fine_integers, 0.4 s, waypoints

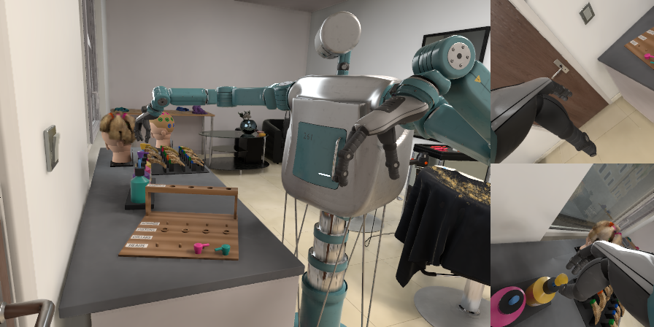R 449 -724 216, 1 -2 -100, 27 -96 2, 33, tips 15 24 124, 24 72 125, 6 71 125. L 438 381 339, 0 0 -100, -97 26 0, 96, tips 15 12 123, 21 -106 124, 4 -106 125. Base. Camera 928 679 476, -58 -78 -24, -81 59 6
44932,-72351,21625,30930,4208,113,3283,1538,2372,12447,2419,7172,12532,577,7139,12511,43790,38085,33874,-19129,24916,11,9600,1516,1197,12310,2121,-10564,12425,412,-10617,12530,0,0,0

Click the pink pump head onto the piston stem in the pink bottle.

44994,-71856,22003,30930,4214,108,3415,1549,2237,12442,2371,7140,12528,677,7134,12509,43814,38062,33866,-19131,24919,18,9600,1516,1193,12311,2122,-10561,12426,412,-10614,12531,-4,-24,0
